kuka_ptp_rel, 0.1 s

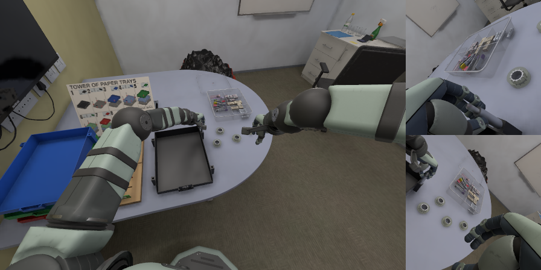R joints 147 20 46 116 46 -3 -5, 503 -99 309, 0 0 -100, 100 10 0, 30, tips 13 18 105, 20 60 105, 5 61 105, -9 34 55. L joints 101 6 20 55 3 -5 -19, 716 136 102, 11 -12 -99, -98 15 -12, 2, tips 12 -33 103, 21 -52 105, 5 -43 104, -8 -36 47. Torso joints 724. Base. Camera 133 15 705, 65 12 -75, 19 -98 0

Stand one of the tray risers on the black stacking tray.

R: GRIP(30.1)
L: PTP_REL {A1 -0.16, A2 0.02, A3 -0.02, A4 -0.11, A5 -0.07, A6 0.03, A7 -0.03}
L: GRIP(0.0)
